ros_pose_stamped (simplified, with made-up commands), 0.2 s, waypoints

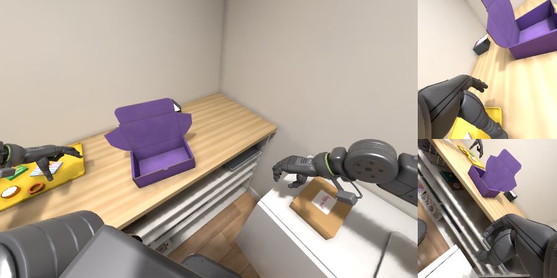R 419 -108 108, 0 0 -100, 29 96 0, 27, tips 13 20 104, 18 59 106, 3 59 106, -10 59 102, -23 61 91. L 207 605 97, 2 0 -100, -100 -5 -2, 81, tips 13 10 103, 20 -89 104, 5 -89 106, -8 -34 60, -18 -32 54. Base. Camera 128 31 507, 67 26 -70, 37 -93 0
right_pose: {position: {x: 0.4185, y: -0.1075, z: 0.1081}, orientation: {x: 0.144, y: 0.990, z: 0.001, w: 0.000}}
right_gripper: {position: 0.0266}
right_thumb: {thumb_x: 0.0130, thumb_y: 0.0196, thumb_z: 0.1044}
right_index: {index_x: 0.0181, index_y: 0.0588, index_z: 0.1056}
right_middle: {middle_x: 0.0034, middle_y: 0.0588, middle_z: 0.1056}
right_ring: {ring_x: -0.0103, ring_y: 0.0591, ring_z: 0.1024}
right_little: {little_x: -0.0233, little_y: 0.0606, little_z: 0.0915}
left_pose: {position: {x: 0.2070, y: 0.6055, z: 0.0970}, orientation: {x: -0.723, y: 0.691, z: -0.004, w: 0.007}}
left_gripper: {position: 0.0806}
left_thumb: {thumb_x: 0.0131, thumb_y: 0.0103, thumb_z: 0.1033}
left_index: {index_x: 0.0198, index_y: -0.0890, index_z: 0.1043}
left_middle: {middle_x: 0.0054, middle_y: -0.0891, middle_z: 0.1055}
left_ring: {ring_x: -0.0081, ring_y: -0.0336, ring_z: 0.0604}
left_little: {little_x: -0.0181, little_y: -0.0321, little_z: 0.0539}
base: {forward: 0.0000, left: 0.0000, turn_left: 0.000}

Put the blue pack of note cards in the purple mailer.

right_pose: {position: {x: 0.4182, y: -0.1080, z: 0.1084}, orientation: {x: 0.147, y: 0.989, z: 0.000, w: 0.000}}
right_gripper: {position: 0.0281}
right_thumb: {thumb_x: 0.0128, thumb_y: 0.0196, thumb_z: 0.1043}
right_middle: {middle_x: 0.0035, middle_y: 0.0580, middle_z: 0.1051}
right_ring: {ring_x: -0.0103, ring_y: 0.0594, ring_z: 0.1024}
right_little: {little_x: -0.0232, little_y: 0.0604, little_z: 0.0919}
left_pose: {position: {x: 0.2038, y: 0.6404, z: 0.0932}, orientation: {x: -0.753, y: 0.658, z: -0.004, w: 0.006}}
left_gripper: {position: 0.0770}
left_thumb: {thumb_x: 0.0122, thumb_y: 0.0069, thumb_z: 0.1043}
left_index: {index_x: 0.0199, index_y: -0.0810, index_z: 0.1053}
left_middle: {middle_x: 0.0054, middle_y: -0.0856, middle_z: 0.1055}
left_ring: {ring_x: -0.0081, ring_y: -0.0331, ring_z: 0.0562}
left_little: {little_x: -0.0170, little_y: -0.0320, little_z: 0.0512}
base: {forward: -0.0001, left: -0.0001, turn_left: 0.000}
